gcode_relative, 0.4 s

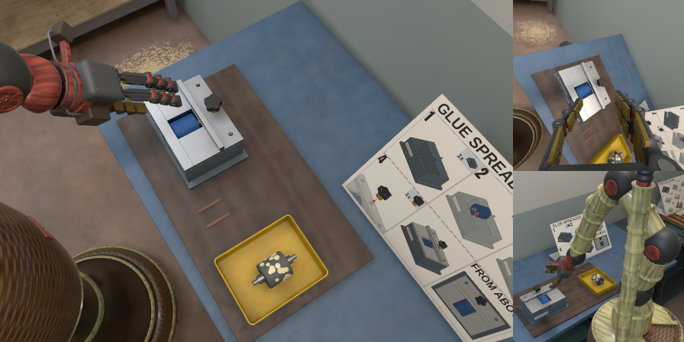R 497 -41 254, 60 -6 -80, 63 -59 51, 66. Camera 328 -405 832, 31 22 -92, 66 -75 4

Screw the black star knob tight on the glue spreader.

G91 G1 X0.7 Y-0.1 Z-0.1
